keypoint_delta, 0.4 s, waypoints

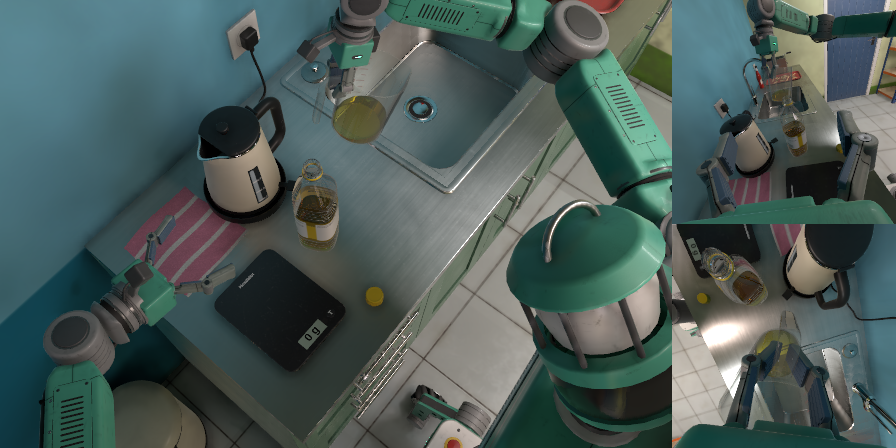R -18 864 712, -20 98 -7, -35 0 94, 9. L -219 827 393, 63 17 76, 77 0 -64, 108. Base. Camera 1182, -2 89 46, 100 2 0

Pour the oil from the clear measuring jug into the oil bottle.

R500451495440486525460486512 L500500500
